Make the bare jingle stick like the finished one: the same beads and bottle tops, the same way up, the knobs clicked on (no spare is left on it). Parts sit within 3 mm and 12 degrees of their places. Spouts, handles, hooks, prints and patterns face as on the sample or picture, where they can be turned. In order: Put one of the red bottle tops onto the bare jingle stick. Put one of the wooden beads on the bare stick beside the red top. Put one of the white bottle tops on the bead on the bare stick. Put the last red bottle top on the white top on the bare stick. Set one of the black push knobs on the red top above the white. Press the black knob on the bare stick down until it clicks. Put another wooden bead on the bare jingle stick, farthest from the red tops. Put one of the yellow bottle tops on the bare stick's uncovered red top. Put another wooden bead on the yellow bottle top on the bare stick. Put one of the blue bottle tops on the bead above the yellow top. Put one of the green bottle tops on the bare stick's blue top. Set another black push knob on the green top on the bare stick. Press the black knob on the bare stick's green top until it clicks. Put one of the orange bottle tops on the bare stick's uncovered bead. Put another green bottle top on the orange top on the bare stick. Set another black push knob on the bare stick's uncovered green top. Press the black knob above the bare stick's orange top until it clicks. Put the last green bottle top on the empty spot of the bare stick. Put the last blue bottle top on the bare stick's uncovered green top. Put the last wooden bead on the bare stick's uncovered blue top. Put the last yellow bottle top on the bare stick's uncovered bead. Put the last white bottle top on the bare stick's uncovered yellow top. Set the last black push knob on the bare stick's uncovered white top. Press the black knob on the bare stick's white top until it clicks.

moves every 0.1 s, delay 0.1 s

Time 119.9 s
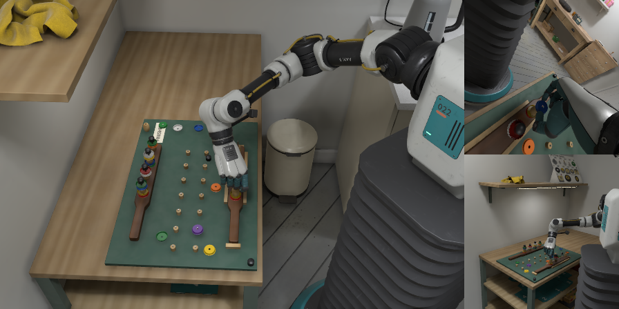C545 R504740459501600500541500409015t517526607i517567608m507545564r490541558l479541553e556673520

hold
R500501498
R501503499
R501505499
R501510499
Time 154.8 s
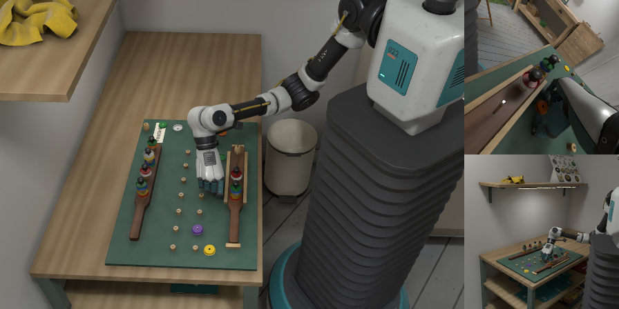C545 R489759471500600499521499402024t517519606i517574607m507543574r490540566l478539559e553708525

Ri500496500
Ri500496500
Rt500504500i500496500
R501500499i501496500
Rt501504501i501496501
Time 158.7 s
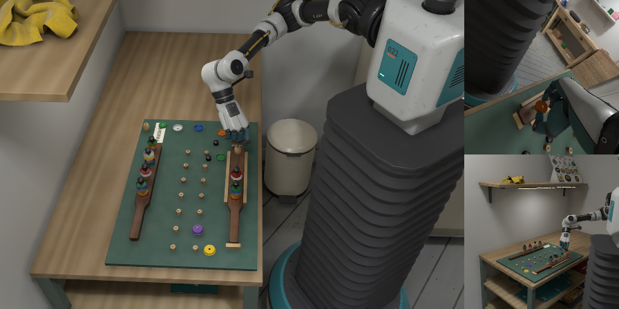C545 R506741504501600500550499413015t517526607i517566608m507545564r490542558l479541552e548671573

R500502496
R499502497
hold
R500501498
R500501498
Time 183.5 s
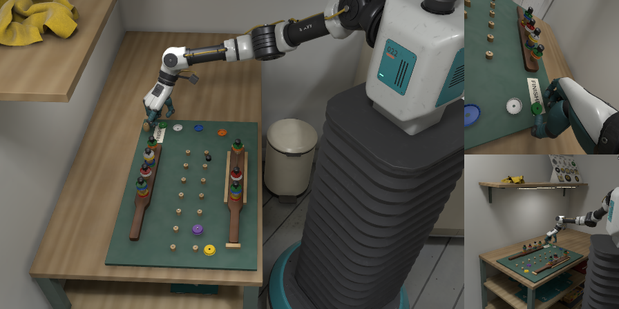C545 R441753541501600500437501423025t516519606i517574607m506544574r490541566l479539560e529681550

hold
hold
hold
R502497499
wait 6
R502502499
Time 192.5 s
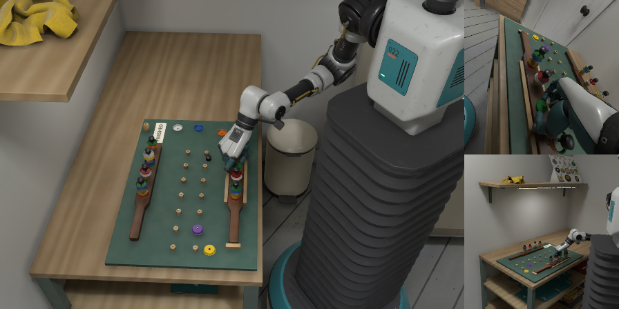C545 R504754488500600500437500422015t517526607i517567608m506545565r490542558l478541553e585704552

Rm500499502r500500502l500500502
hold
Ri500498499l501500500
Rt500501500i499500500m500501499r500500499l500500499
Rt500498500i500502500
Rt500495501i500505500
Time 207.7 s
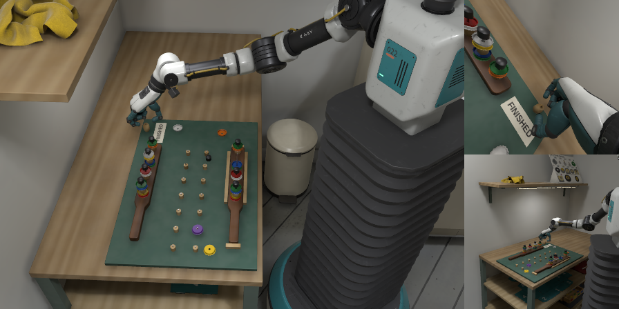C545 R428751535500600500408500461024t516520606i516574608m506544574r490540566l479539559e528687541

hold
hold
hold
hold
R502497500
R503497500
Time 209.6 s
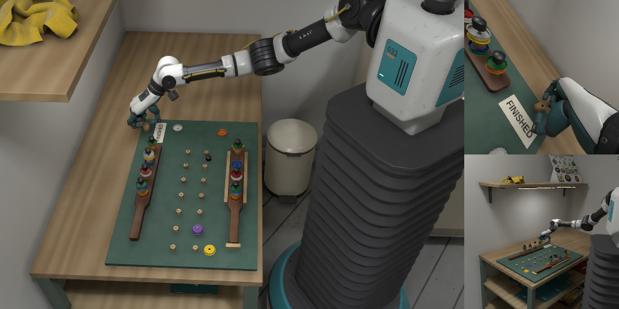C545 R428755536500600500408500461016t517525606i517568607m507544573r490540565l479539559e528687539

R501501499t500503499i501496499m500500499r500500499l500500499
R502500499t500499501i499502501m500500501r500500501l500500501
hold
Rr500500501
Ri500501500
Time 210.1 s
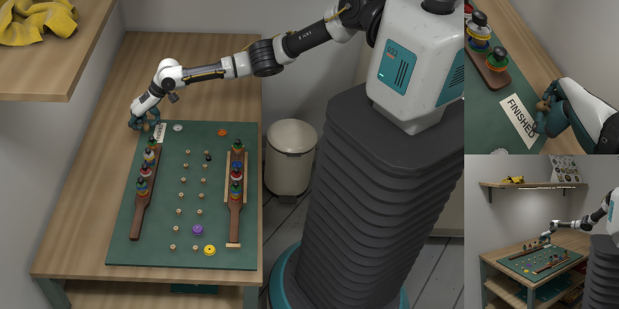C545 R428756536499600500408500461017t517525607i517569608m506544574r490540566l478539559e527687538

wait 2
Rt501505500i501495500
hold
Ri500495500
Ri500495500
Rt500501500i501495500
Rt499499500i500499500
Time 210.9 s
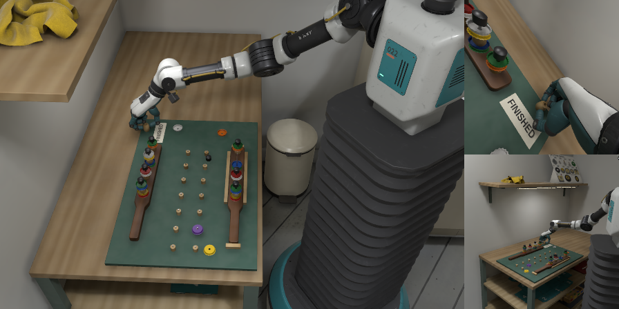C545 R428756536499600500408500461009t518529607i518562608m507544574r490540566l478539559e527687538

Rt499501498i500499498
Rt500504497i500497497m500500497r500500497l501500498
Rt501505497i501495497
Ri501495498m500500497r500500497l501501497
R502496499t500504499i501493498m500500497r500500497
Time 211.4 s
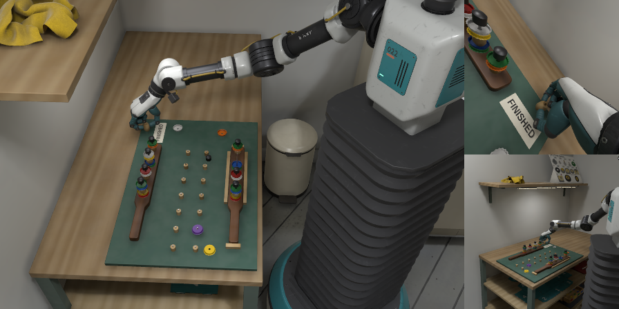C545 R428756536499600500408500461007t518531605i518562607m507544571r490540563l479539557e527687538

R504493498m500500497l501500498
R512488494m500500497r500500497l500500498
R524485487t500504498m500500497l500500498
R537484479500499500500m500500497r500501497l500500498
R546484472
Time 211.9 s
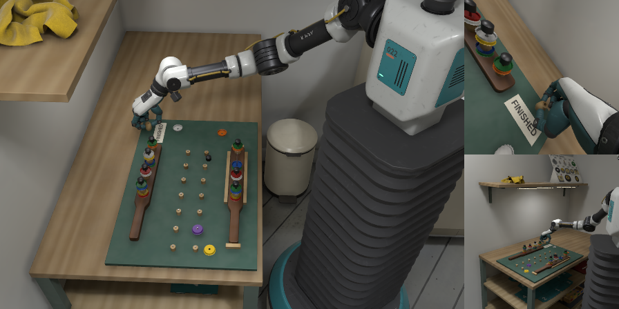C545 R433752533499600501408500461007t518531606i518562608m507544566r490540559l479540554e537690547

R551483468499498499500m500500497r500501498l500501498
R553483466499498499500
R552484467500498499500
R553485466500498499500m500501499r499501499l500501499
R552485467499497499500
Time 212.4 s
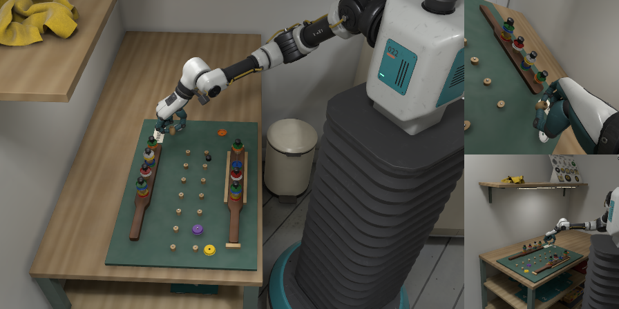C545 R457745518500600501409500459007t518531606i518562608m507544563r490541557l478541552e553688563

R552485467499497500500
R552485468r500501499
R552485467500498500500
R552486467500498499500
R551486466500498499500
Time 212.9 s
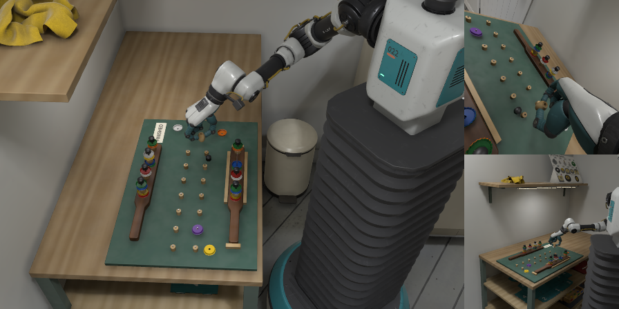C545 R482738503499600500410499456007t518531606i518562608m507545562r490543556l478542551e566690566

R547487469500498499500
R542488472500498499500
R533491478
R523493484
R513495490
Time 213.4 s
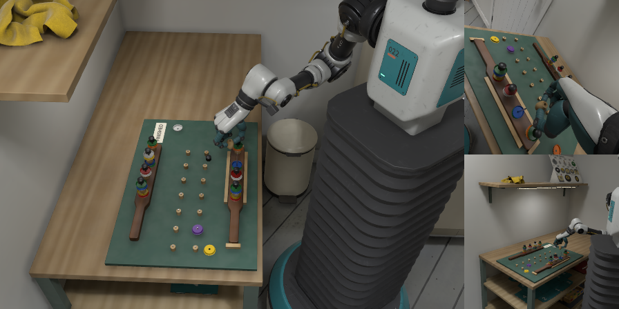C545 R502733491500600500411500454007t518531606i518562608m507545562r490543556l478542551e585705549

hold
hold
hold
hold
hold
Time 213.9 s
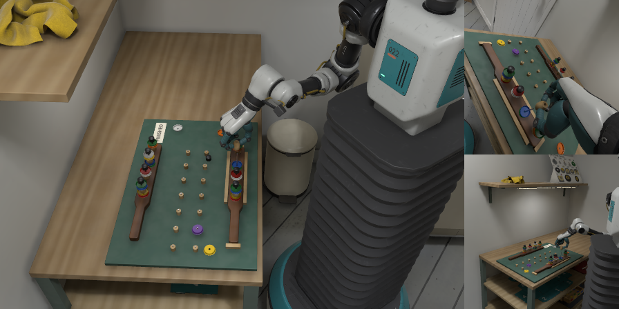C545 R504732490500600500411500453007t518531606i518562608m507545562r490543556l478542551e586706547

hold
R500500497
R499501497
R499501497
hold
hold
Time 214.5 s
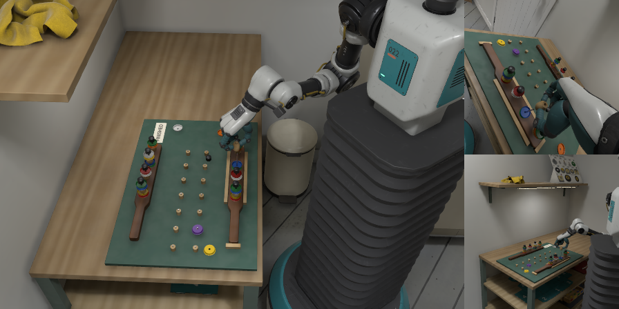C545 R504733489500600500411500453007t518531606i518562608m507545562r490543556l478542551e587707545

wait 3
Ri502492496
hold
hold
R499498499
hold
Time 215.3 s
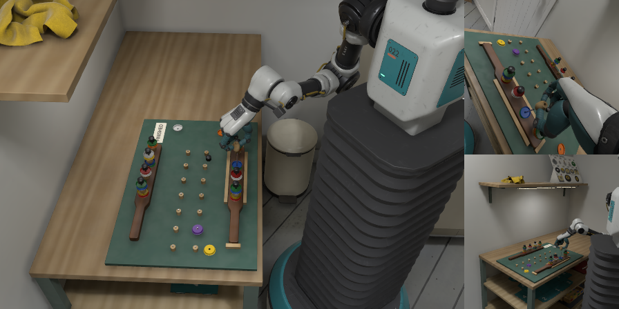C545 R504733489500600500411500453007t518531606i519562608m507545562r490543556l478542551e587707545

hold
hold
R503502498
R505505498
R505507498
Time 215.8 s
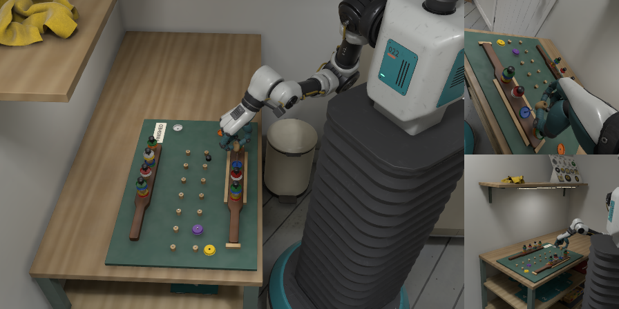C545 R504734489500600500411500454007t518531606i519562608m507545562r490543556l478542551e588707545

R502506498
R499505499
R497505499
R498505499
R499506499
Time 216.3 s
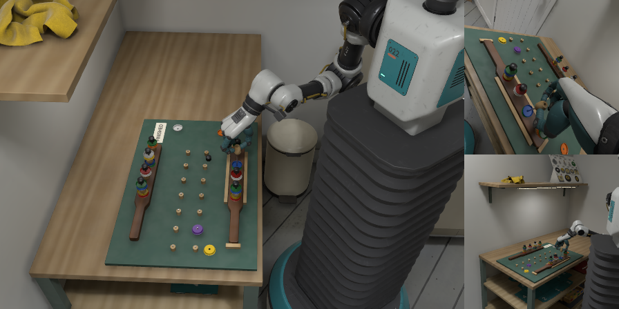C545 R504737489500600500411500453007t518531606i519562608m507545562r490543556l478542551e589707544

R500509498
R501513498
R501518498
R500520499
R499519499
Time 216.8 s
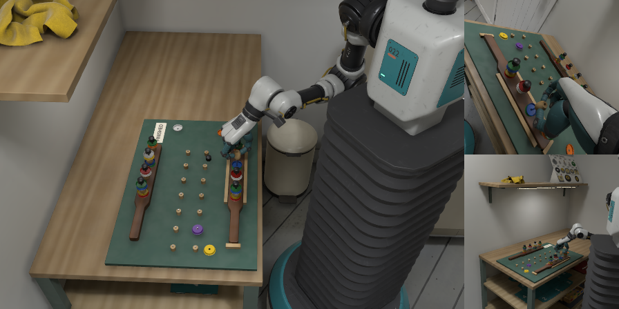C545 R504744489500600500411500453007t518531606i519561608m507545562r490543556l478542551e592708542

R500517499
R500511499
R500506499
hold
hold
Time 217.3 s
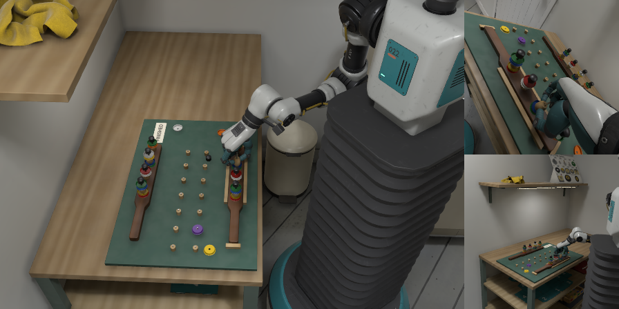C545 R504749489500600500412500453007t518531606i519561608m507545562r490543556l478542551e594709540

hold
Rt500502499i500496498
Rt499500500i500499500
Rt500498500i500502500
Rt500495501i500504500
Rt499489499i499511499m500499503r500499502l500499501
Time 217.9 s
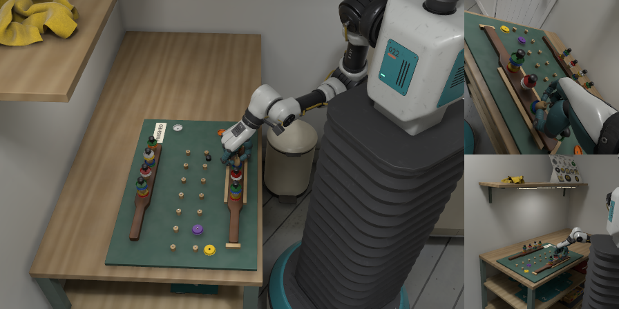C545 R504749489500600500411500453011t518528607i518564608m507545562r490543556l478542551e594709540

Rt498490500i498512499m500499507r500497503l500500503
Ri498508499m500498507r500498506l500499503
Rt499499500m500500506r500499504l501498506
Rm500500505r500500503
Rr500500502l500500503
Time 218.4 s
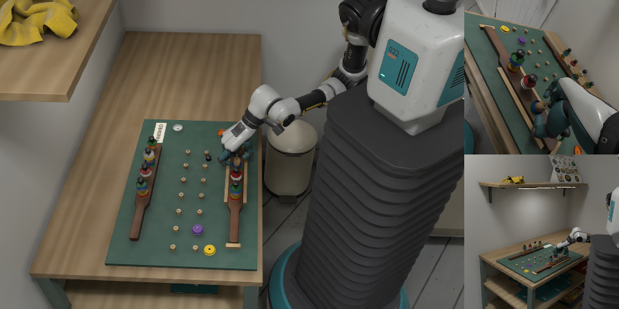C545 R504749489500600500411500453025t516519607i516575607m507543572r490540562l478539557e594709540

R500495498500499500500r500500502l500500502
R500489498r500500502
R498478497500496500500r500500502
R495467494500492500500r500500502l501500501
R487465486500488500500
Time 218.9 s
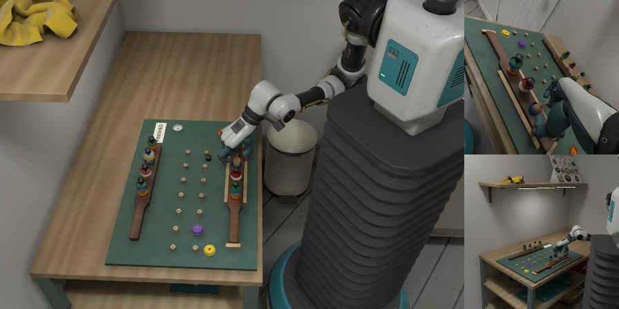C545 R504742488500600500414500449025t516519606i516575607m507543574r490540565l478539559e590708544

R479473475500485500500m500500501
R472488465500483500500
R470500457500481500500
R472508454500480500500
R476512454500480500500
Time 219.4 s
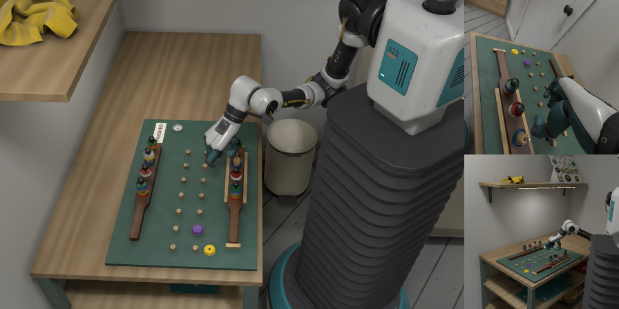C545 R492737473500600500431500427025t516520606i516575607m507543574r490540566l479539560e573713528

R479512454500480500500
R482512454500480500500
R486512454500480500500
R490513452500480500500
R493512450499480501500
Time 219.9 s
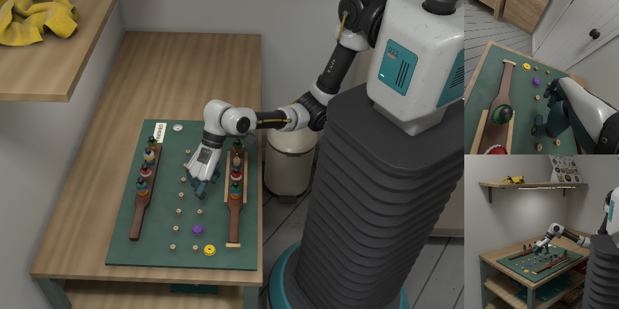C545 R483744451501600501459501409025t516520606i516575607m507543574r490540566l479539560e561713504

R496512449499479501500
R500512447500479501500
R504513446500480500500
R508511448500482500500
R509510455500485500500
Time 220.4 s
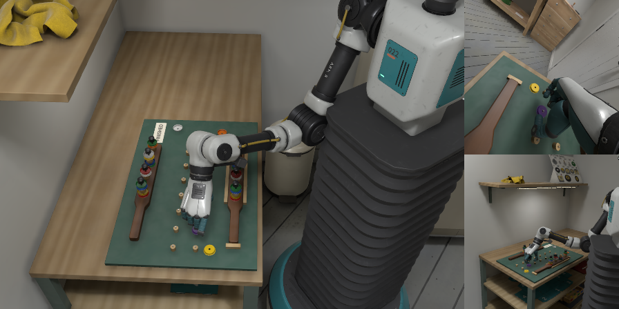C545 R483751426501600500491501400025t516520606i516575607m507543574r490540566l479539560e554706483

R509506465499489501500
R507504476499493501500
R505501487
R503500494500499500500
hold
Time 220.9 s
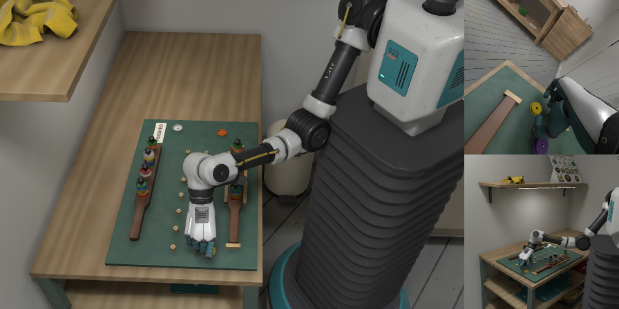C545 R486753416500600500502500400025t516520606i516575607m507543574r490540566l479539560e552703475

hold
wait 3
R502498501
R502498502
hold
hold
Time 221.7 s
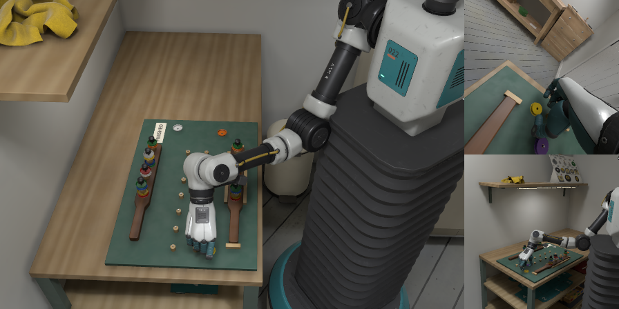C545 R486753416500600500502500400025t516520606i516575607m507543574r490540566l479539560e553703475

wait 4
R501503499
R502507499
R502511500499500500500
R502511500
R501510500
